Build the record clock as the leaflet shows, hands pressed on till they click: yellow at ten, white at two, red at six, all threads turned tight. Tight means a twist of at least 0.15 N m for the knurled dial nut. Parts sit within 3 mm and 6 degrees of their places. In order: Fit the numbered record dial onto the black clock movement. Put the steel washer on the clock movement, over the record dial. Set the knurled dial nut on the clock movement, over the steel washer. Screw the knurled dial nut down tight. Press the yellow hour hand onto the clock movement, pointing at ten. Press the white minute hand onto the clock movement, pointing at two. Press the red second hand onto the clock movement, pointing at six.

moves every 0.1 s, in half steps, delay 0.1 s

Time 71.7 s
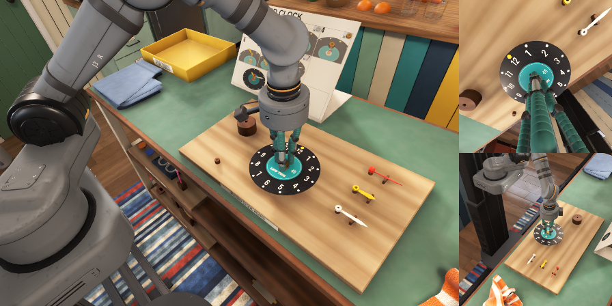C545 R518629364500600500561500420021e472518357

R500500498502586500500
R500500500500556500500
R500500500498542500500
R500500500500540500500
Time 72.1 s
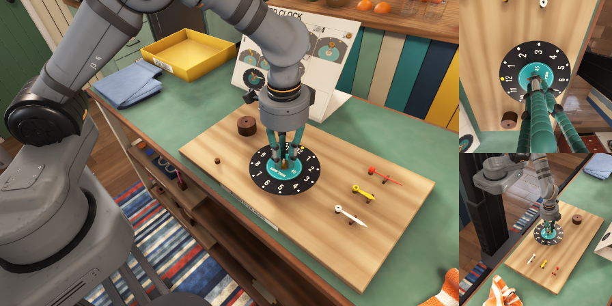C545 R518629364500600500499500400021e471519356

R500500500500540500500
R500500498500544500500
R500500500500572500500e496508500
R498500500500602500500
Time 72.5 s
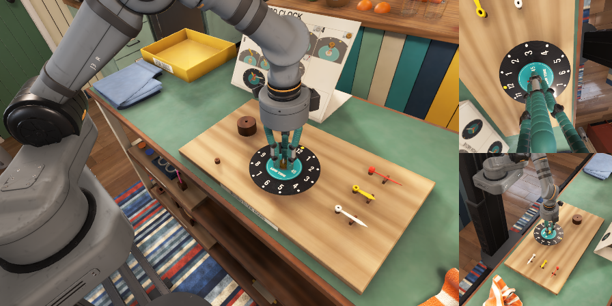C545 R518629364500600500468500405021e471519356

R498500500502616500500
R500500500502614500500
R500500500500588502500
R500500500500496500500
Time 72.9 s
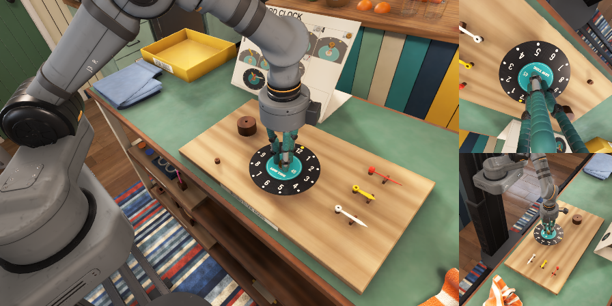C545 R518629364500600500410500457021e470521356

hold
hold
hold
hold
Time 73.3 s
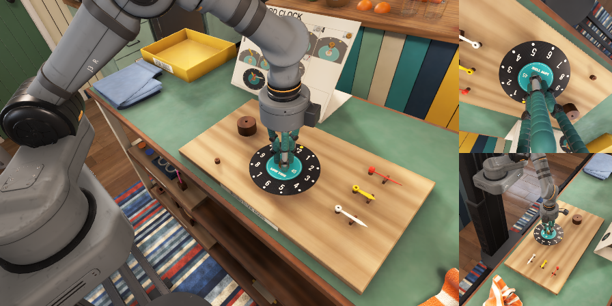C545 R518629364500600500410500456021e470520356

R500500500500512500500
R500500500500526500500
R500500500500520500500
R500500500500510500500
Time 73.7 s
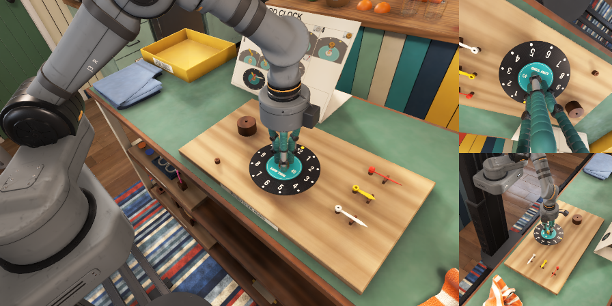C545 R518629364500600500406500466021e470520356

hold
hold
R500500500500502500512
hold
